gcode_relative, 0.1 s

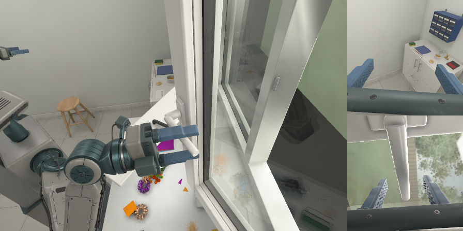R 327 -812 1549, 76 -65 -1, 1 0 100, 63. L 323 522 1458, 94 20 -29, 20 -98 0, 110. Camera 149 -966 1849, 49 54 -68, 66 -74 -11

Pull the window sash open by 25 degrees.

T1 G91 G1 X-1.4 Y1.2 Z-0.3 A0.0 B0.0 C0.0 S103.3
